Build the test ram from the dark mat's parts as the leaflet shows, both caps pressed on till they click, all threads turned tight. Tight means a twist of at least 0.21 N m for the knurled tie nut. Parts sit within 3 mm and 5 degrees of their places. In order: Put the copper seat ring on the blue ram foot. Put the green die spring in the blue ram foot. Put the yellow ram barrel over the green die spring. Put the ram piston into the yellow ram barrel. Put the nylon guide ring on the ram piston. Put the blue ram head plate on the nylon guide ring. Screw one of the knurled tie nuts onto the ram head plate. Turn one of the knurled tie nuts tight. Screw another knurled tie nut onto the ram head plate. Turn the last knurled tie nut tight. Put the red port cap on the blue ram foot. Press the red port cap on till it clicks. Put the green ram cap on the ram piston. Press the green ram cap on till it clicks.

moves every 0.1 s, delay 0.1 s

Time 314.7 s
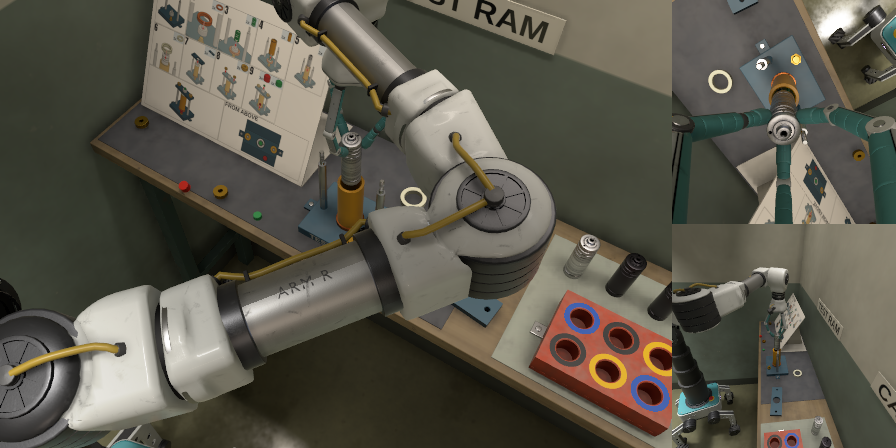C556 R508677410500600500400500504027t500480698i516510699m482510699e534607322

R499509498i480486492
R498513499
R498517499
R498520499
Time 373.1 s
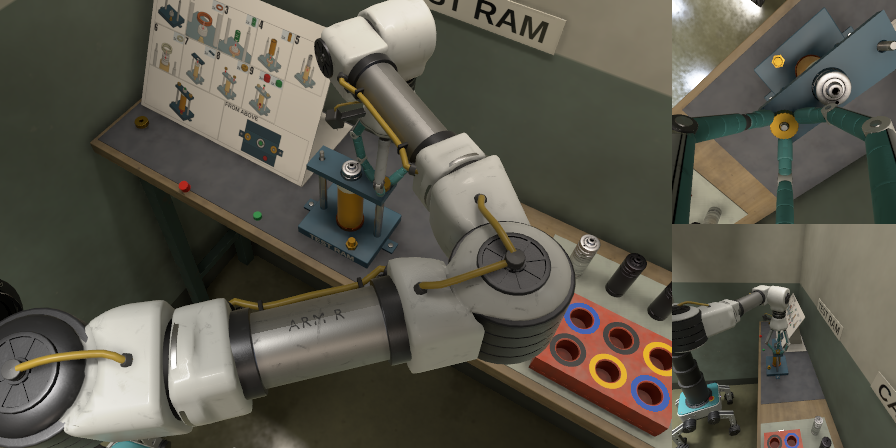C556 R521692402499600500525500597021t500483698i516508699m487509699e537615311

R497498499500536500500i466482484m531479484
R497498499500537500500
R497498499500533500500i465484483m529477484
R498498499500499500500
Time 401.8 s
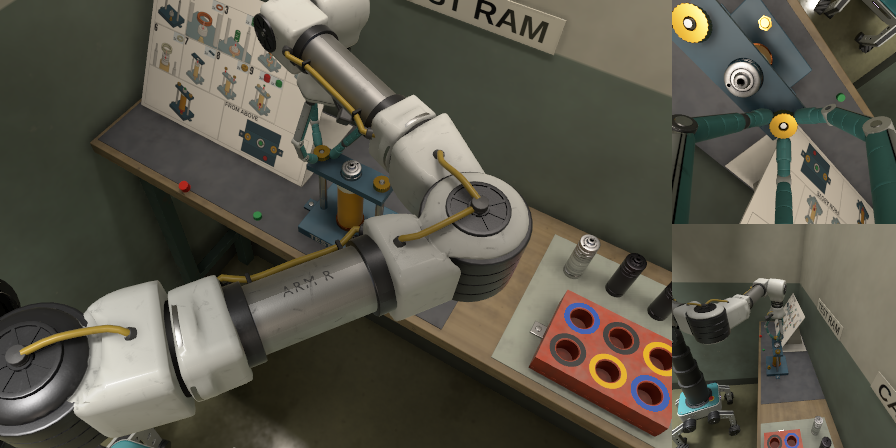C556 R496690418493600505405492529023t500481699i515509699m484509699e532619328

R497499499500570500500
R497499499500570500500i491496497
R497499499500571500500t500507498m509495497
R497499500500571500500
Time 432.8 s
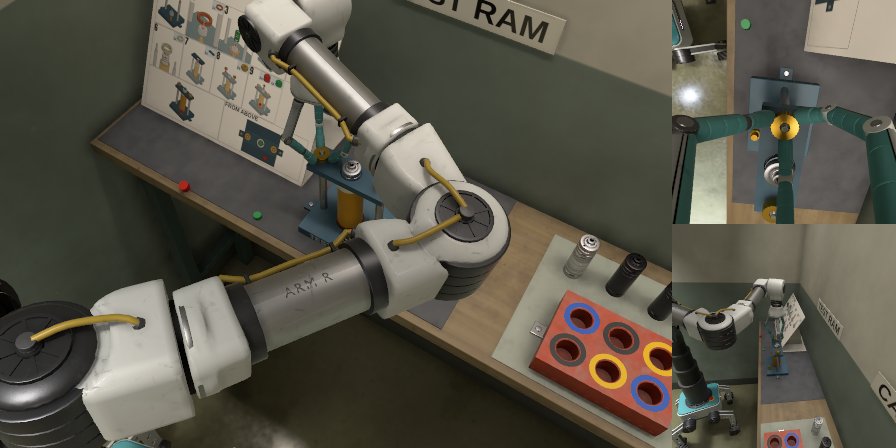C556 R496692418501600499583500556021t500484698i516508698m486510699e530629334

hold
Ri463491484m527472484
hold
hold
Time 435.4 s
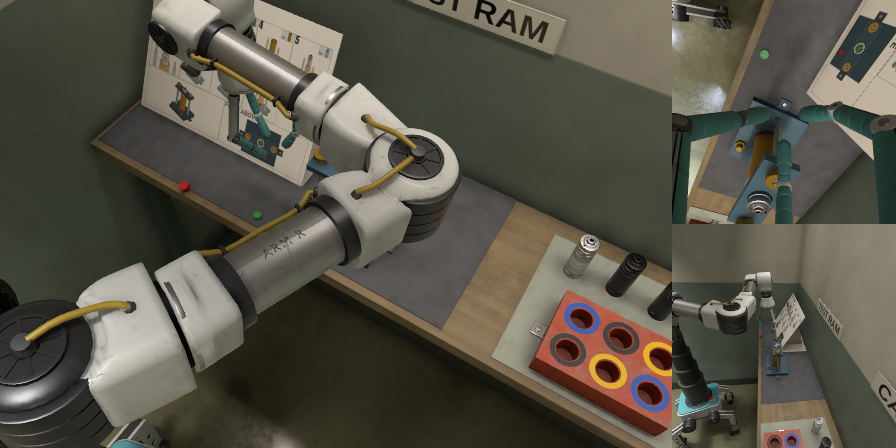C556 R473691422516599500555491583031t500478699i519511699m481511699e519628351

R455522507502479492500
R456521507502479492500
R456521506503479492500i501501501e476509523
R456522506503479493500e477508521
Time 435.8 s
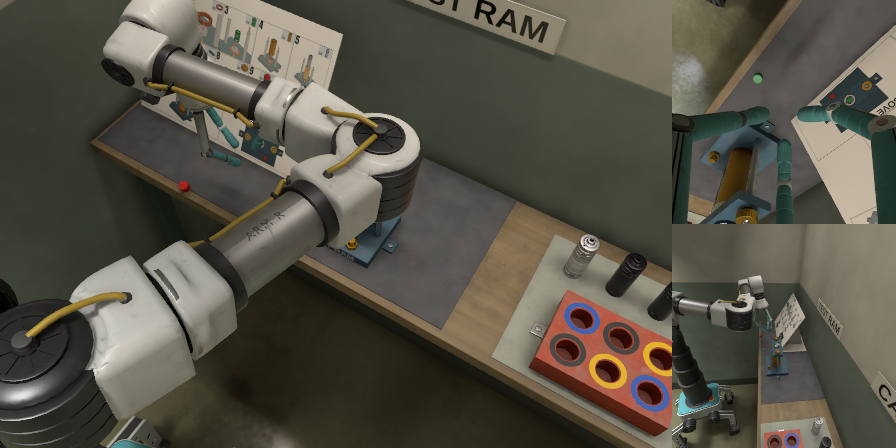C556 R459699425524597507532485594032t500477700i519511699m481512700e511632361

R456522506504479493500
R456523506504479493500
R456525505504479493500
R456527505505478493500
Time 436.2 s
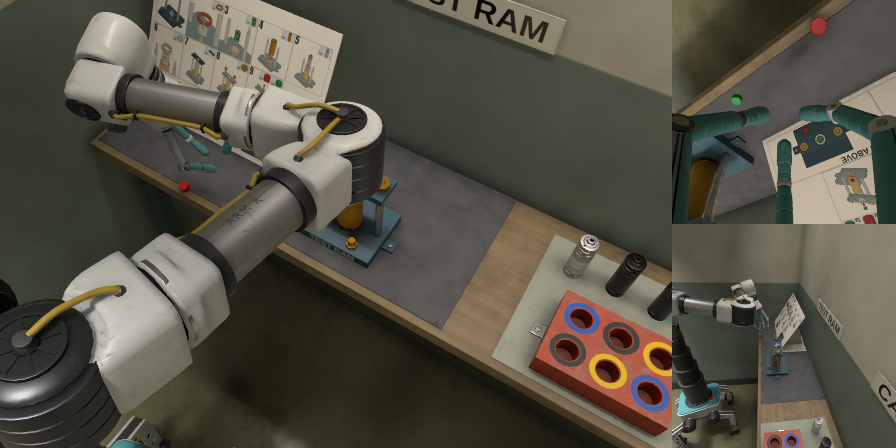C556 R445706428530594517507480598033t500477700i520512700m481512700e502635368

R459530505505480494500
R463533505505482495500
R472532504504486497500
R483528502e490512503
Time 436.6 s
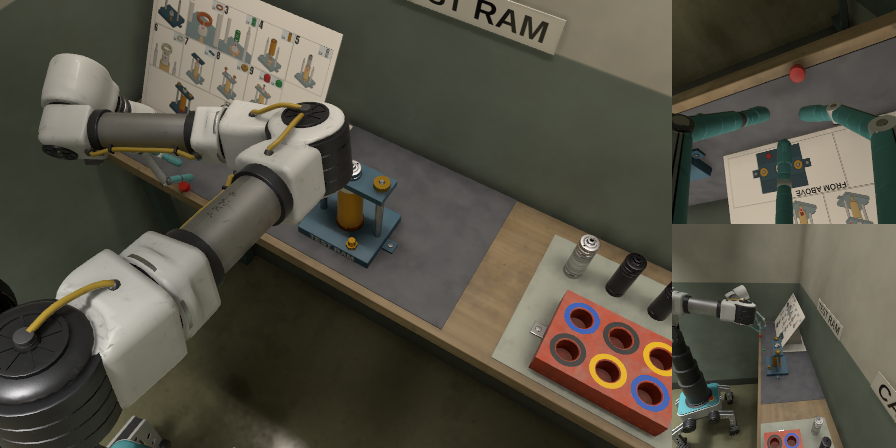C556 R432716430531591529483476595033t500477700i520512700m481512700e493640374

R492520500
R497511499
R499504499
hold
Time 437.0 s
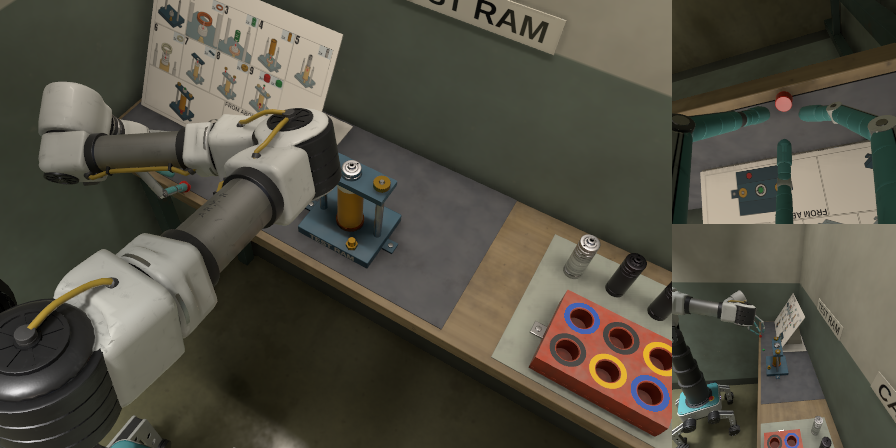C556 R428724431530589533476474593033t500477700i520512700m481512700e490644375

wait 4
R499499500
R499500500
hold
hold
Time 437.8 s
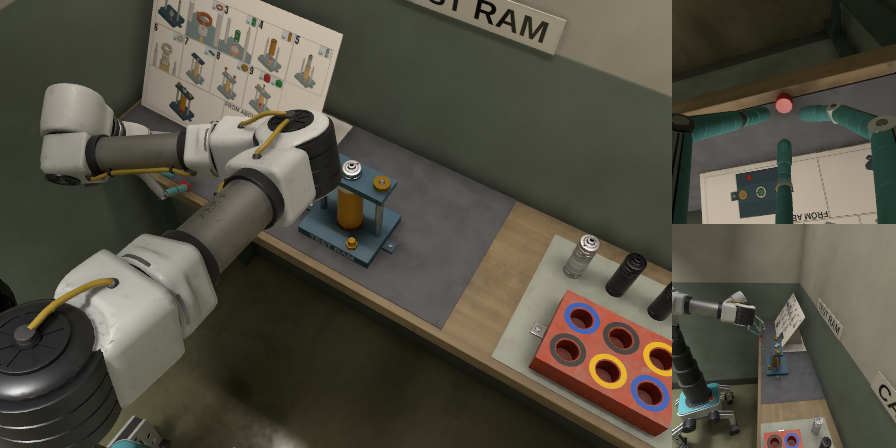C556 R428724431530590533476474593033t500477700i520512700m481512700e490644374

hold
R498500499500497498500t500502500i498498500m501499500
R497502498501494497500t500505499i494496498m506496498
R497504498501491496500t500502500i498499500m501499500
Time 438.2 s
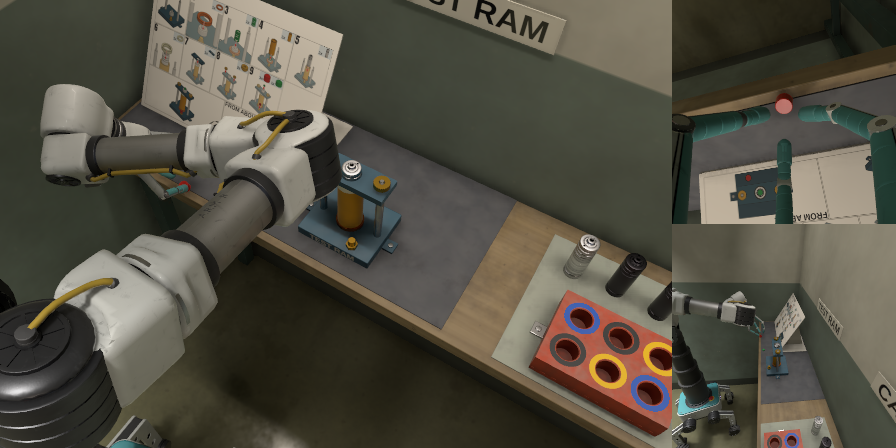C556 R428725431530589533474474593031t500478700i519511700m481511700e490644374

R497506497502490495500
R497508497502490495500
R497509497501491496500
R497511498
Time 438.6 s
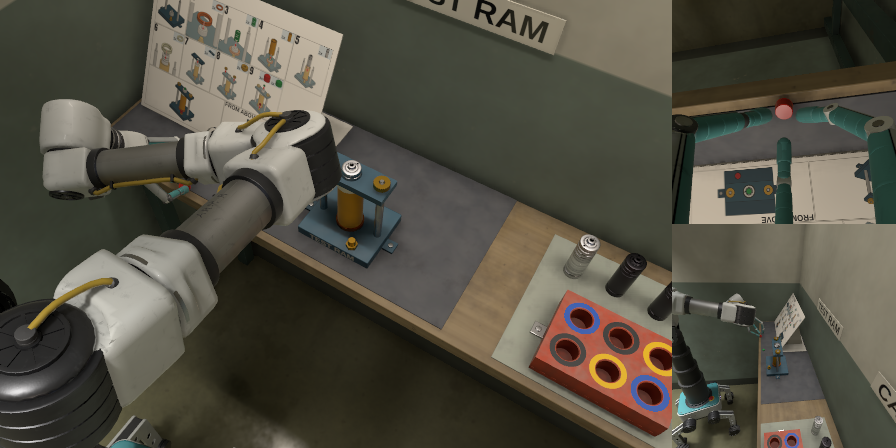C556 R427727431531587539463474589028t500480700i518510700m482510700e489644375

R498512499
R499510499
R499506500t500503500i497498500m503498500
R499502500501499500500t500505500i495497500m505497500
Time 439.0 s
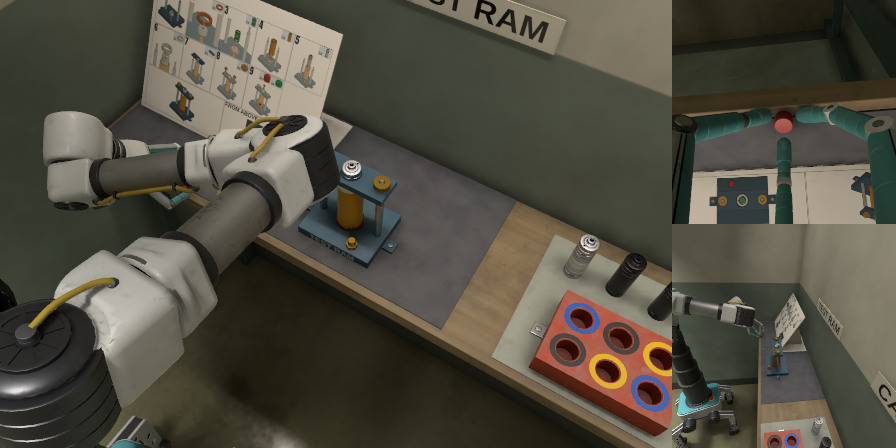C556 R427731431531587539459474588028t500480700i518510700m482510700e489646374

R499500500501498500500t500505500
Rt500502499i497499499m503498499
Rt500506498i493496497m508495497
Ri494497498m506496498
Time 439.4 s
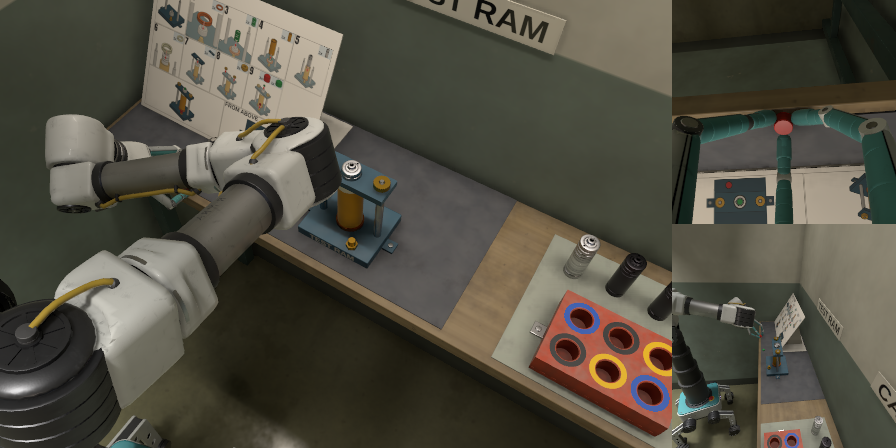C556 R427731431530586541458474587018t500484699i513508699m486508700e489647374

Rt500504499i496497499m505497499
Rt500504499i495497498m505497498
Rt500505499i494496498m507496498
R501494498500499500500
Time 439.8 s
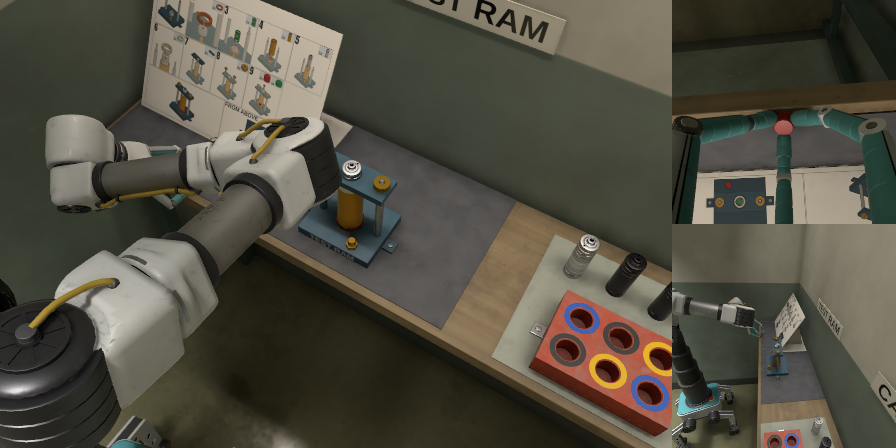C556 R427731431530586541458474587016t500486699i512507699m487507699e489647374

R504487496499497500500
R514482491498493501500
R525482484497487501500e540478478
R536485478496482502500e554476465
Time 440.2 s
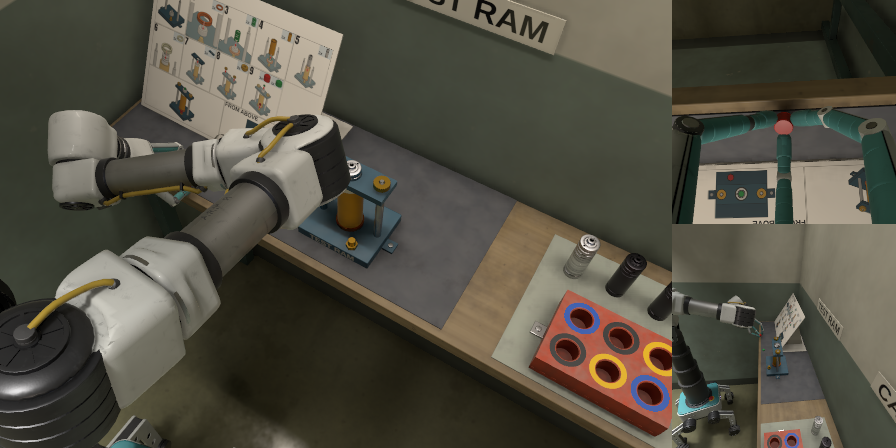C556 R429728430528587541454475585016t500486699i512507699m487507699e492645373

R541488474496479502500e557476457
R543490473495478502500e557477450
R543491473495478501500m507496497e552479447
R543491474495478501500t500506498i492495497m508495497e548477444
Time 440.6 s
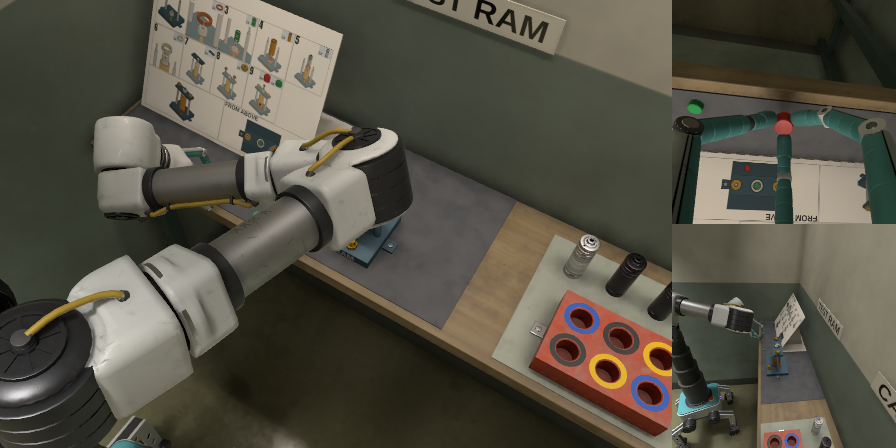C556 R442724422516589542436477573016t500486699i512507699m488507699e510637360

R542492474494478500500m509495497
R542492474494478500500t500507498i491494497m509495497
R542492474494478500500
R542492474494478500500
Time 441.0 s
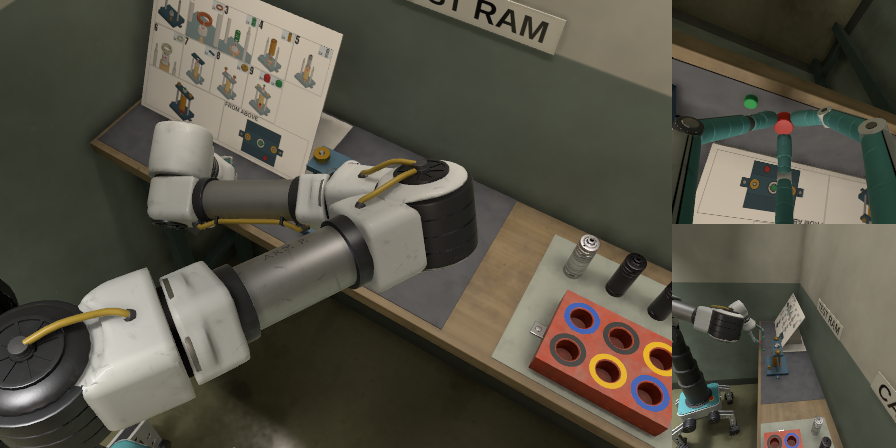C556 R456722414505592539419481556015t500486699i512507699m488507699e525630342

R542492475495478499500
R542492475495478499500
R542493475495478498500t500506498i492495497m507495497e516484445
R542492475495478498500t500505499i493496498m506496498
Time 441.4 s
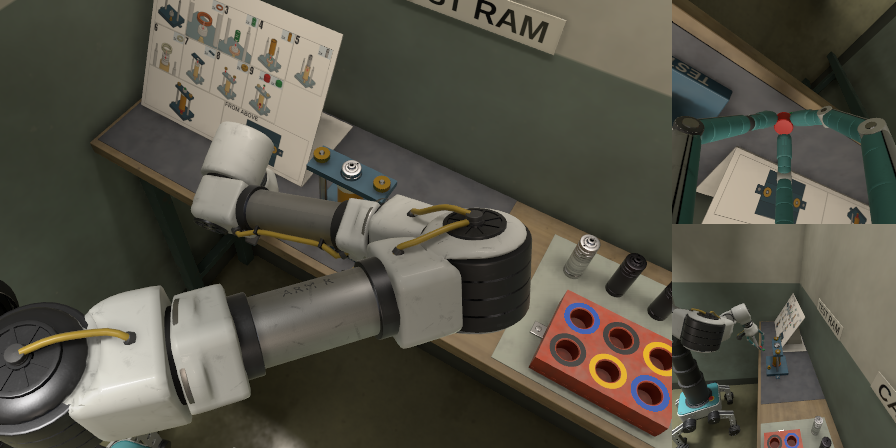C556 R470720405496594534408484535015t500486699i512507699m488507699e534624323

R541492475495477498500t500506498i492495497m508495497
R541492475495477497500i491495497m509495497
R541492475495477497500t500507497
R541493476495478497500t500507498
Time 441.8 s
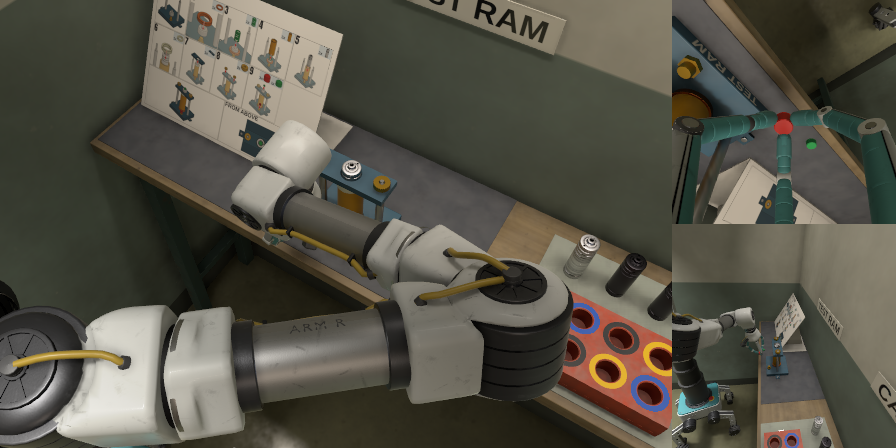C556 R484718397491596527401487511015t500486699i512507699m488507699e538620306

R541493478496478497500i491494496
R539495483496480497500m509494496
R536497490497483497500
R531500500497488497500t500506498i493495497m508495497e499496497
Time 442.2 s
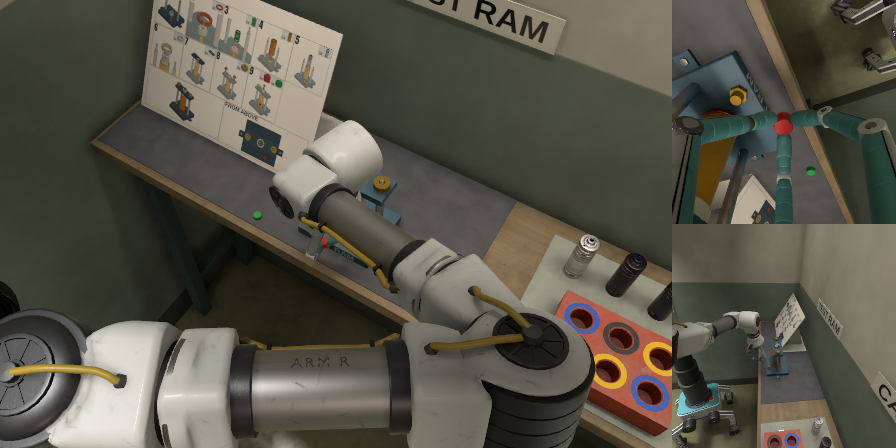C556 R498716389488597520401490488015t500486699i511507699m488507699e539620294

R526504511498492498500t500504499i495496498m506497498e500495510
R521506518499496498500e500494517
R516507520e500497518
R510505515500499499500i494497498e499496515
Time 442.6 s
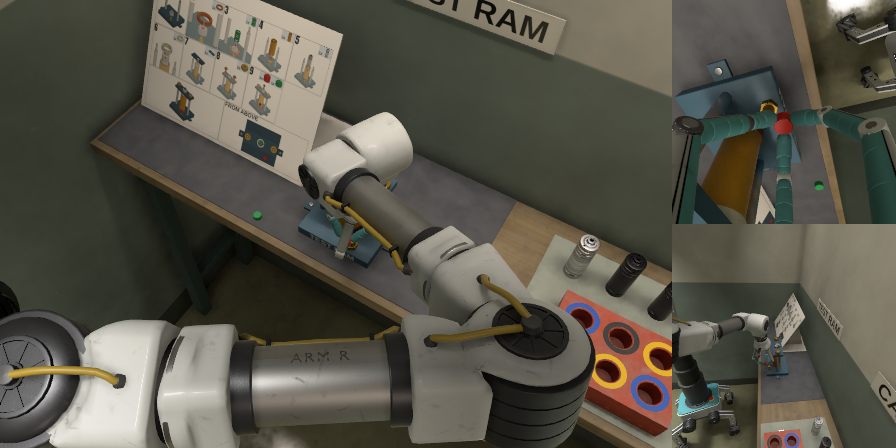C556 R507718393488598517403492479016t500485699i512506699m488507699e539618295

R505502508e500498507
hold
hold
hold
